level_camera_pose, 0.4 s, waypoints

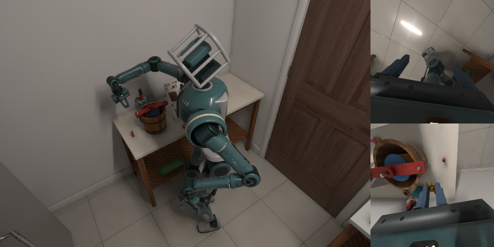R -454 914 1200, 15 98 12, -77 19 -60, 16. L -45 1187 609, -3 100 2, -77 -4 64, 110. Base. Camera 1939, -4 68 74, 100 6 0
R387728550515598512423519440016 L489797402497600502423496564110 B500500500

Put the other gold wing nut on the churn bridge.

R392729550503599513478513403000 B499500500
